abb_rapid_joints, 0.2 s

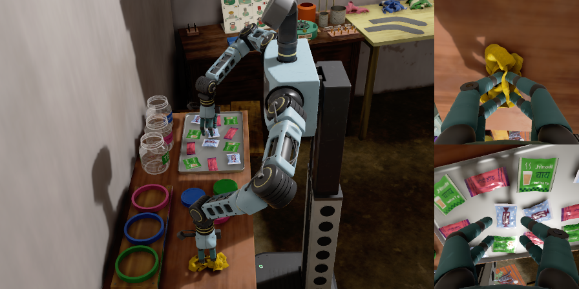R joints 51 74 -83 121 -116 69 -29, 353 -291 85, 1 0 -100, -18 -98 0, 44, tips 19 -30 131, 19 30 131, -19 30 131, -19 -30 131. L joints 50 80 -93 109 -113 54 -50, 334 383 25, 0 0 -100, 6 -100 0, 0, tips 19 5 131, 19 -11 131, -19 -4 128, -19 11 127. Torso joints 876. Base. Camera 204 1459 1272, 6 -81 -59, -100 -3 -6
T_ROB_R: MoveAbsJ [51.3,74.2,-83.3,120.8,-115.9,69.4,-28.9], vmax, fine, tool0;
T_ROB_R: g_MoveTo 44.1;
T_ROB_R: Set_thumb [18.6,-30.2,130.8];
T_ROB_R: Set_index [18.6,30.1,130.8];
T_ROB_R: Set_middle [-18.6,30.1,130.8];
T_ROB_R: Set_ring [-18.6,-30.1,130.7];
T_ROB_L: MoveAbsJ [50.3,80.4,-92.7,108.8,-113.4,53.5,-49.9], vmax, fine, tool0;
T_ROB_L: g_MoveTo 0.0;
T_ROB_L: Set_thumb [18.8,4.6,131.0];
T_ROB_L: Set_index [18.6,-10.6,131.2];
T_ROB_L: Set_middle [-18.6,-3.8,128.3];
T_ROB_L: Set_ring [-18.6,10.9,127.2];
Set_torso [876.2];
Set_base [0.0,0.0,0.0];

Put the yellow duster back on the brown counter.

T_ROB_R: MoveAbsJ [48.2,70.6,-85.1,115.7,-119.4,65.5,-28.4], vmax, fine, tool0;
T_ROB_R: g_MoveTo 44.5;
T_ROB_R: Set_thumb [18.5,-30.4,130.8];
T_ROB_R: Set_index [18.6,30.3,130.7];
T_ROB_R: Set_middle [-18.6,30.3,130.7];
T_ROB_R: Set_ring [-18.6,-30.5,130.8];
T_ROB_L: MoveAbsJ [51.1,82.0,-92.0,110.8,-112.7,55.0,-50.1], vmax, fine, tool0;
T_ROB_L: Set_thumb [18.8,0.6,125.0];
T_ROB_L: Set_index [18.6,4.4,120.7];
T_ROB_L: Set_middle [-18.6,2.2,121.8];
T_ROB_L: Set_ring [-18.6,4.9,123.1];
Set_base [0.1,0.0,0.0];
